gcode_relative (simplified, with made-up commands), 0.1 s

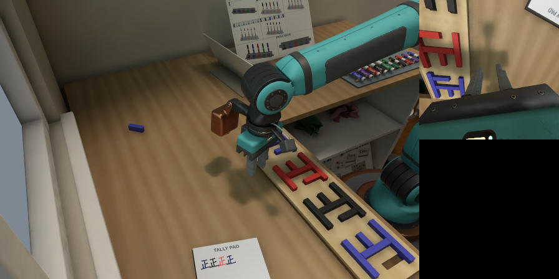R 364 520 93, -1 0 -100, 5 100 0, 30. Base. Camera 92 987 644, 51 -56 -66, -74 -67 -1

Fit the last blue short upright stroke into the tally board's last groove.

G91 G1 X23.6 Y2.1 Z0.8 A-0.3 B-0.4 C1.5 S29.7
